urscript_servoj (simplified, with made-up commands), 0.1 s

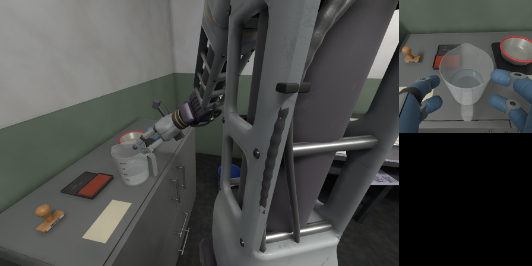R joints 40 -3 138 77 52 -33, 732 -103 194, 73 39 -56, 47 -88 0, 67, tips 7 -44 153, 18 39 139, -18 39 139, -18 -39 138. Torso joints 316. Base. Camera 299 120 466, 57 -67 -48, -76 -65 0
servoj([0.6994, -0.0539, 2.4099, 1.3427, 0.9086, -0.5846])
rq_move(120)
set_thumb([0.007, -0.044, 0.153])
set_index([0.018, 0.039, 0.139])
set_middle([-0.018, 0.039, 0.139])
set_ring([-0.018, -0.039, 0.138])
set_torso([0.316])
set_base([0.000, 0.000, 0.0000])

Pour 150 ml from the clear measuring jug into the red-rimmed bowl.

rq_move(0)
set_thumb([0.017, -0.097, 0.131])
set_index([0.018, 0.098, 0.131])
set_middle([-0.018, 0.102, 0.129])
set_ring([-0.018, -0.102, 0.128])
set_base([0.000, 0.000, -0.0001])
